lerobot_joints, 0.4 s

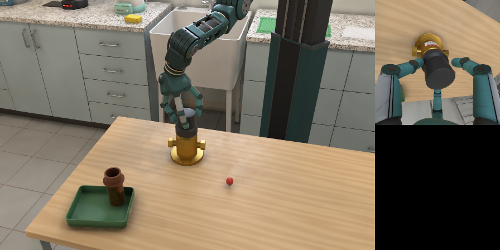R joints -19 55 32 -24 -85 -95, 609 180 1006, -13 25 -96, -42 87 28, 67, tips 0 -42 152, 37 21 153, -36 21 153. Torso joints 828. Base. Camera 1136 950 1603, -47 -68 -55, -82 58 -1
{"j1.pos": -19.1, "j2.pos": 55.0, "j3.pos": 32.2, "j4.pos": -23.8, "j5.pos": -85.1, "j6.pos": -95.1, "grip.pos": 45, "thumb_x.pos": 0.0, "thumb_y.pos": -41.7, "thumb_z.pos": 152.3, "index_x.pos": 36.6, "index_y.pos": 21.1, "index_z.pos": 152.7, "middle_x.pos": -36.0, "middle_y.pos": 20.8, "middle_z.pos": 152.6, "t1.pos": 827.6, "forward.pos": 0.0, "left.pos": 0.0, "turn_left.pos": 0.0}

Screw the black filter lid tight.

{"j1.pos": -19.1, "j2.pos": 53.8, "j3.pos": 35.1, "j4.pos": -16.3, "j5.pos": -70.9, "j6.pos": -136.7, "grip.pos": 45, "thumb_x.pos": 0.0, "thumb_y.pos": -41.4, "thumb_z.pos": 152.3, "index_x.pos": 36.2, "index_y.pos": 20.7, "index_z.pos": 152.2, "middle_x.pos": -35.7, "middle_y.pos": 21.0, "middle_z.pos": 152.7, "t1.pos": 827.5, "forward.pos": 0.1, "left.pos": 0.0, "turn_left.pos": 0.0}
